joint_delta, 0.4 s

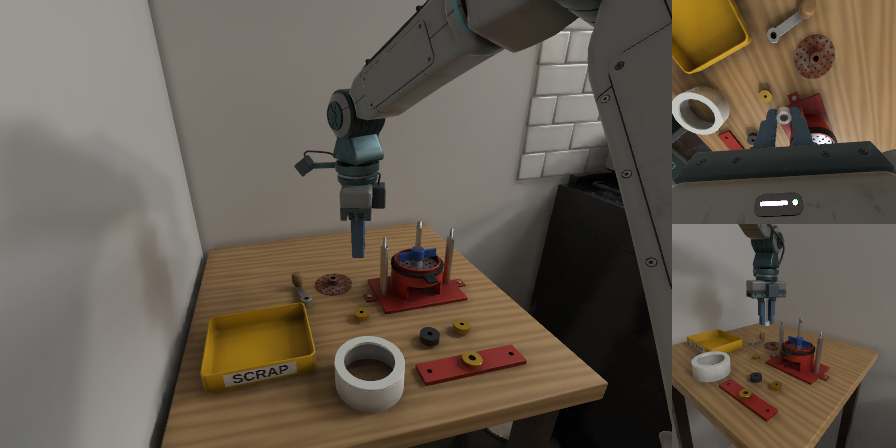R joints 23 36 36 88 -23 63 -52, 612 14 123, 0 -1 -100, 94 -33 0, 19. Torso joints 454. Camera 93 159 407, 90 -18 -41, -22 -98 -4

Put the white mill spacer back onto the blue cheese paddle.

R591494530421504589277491
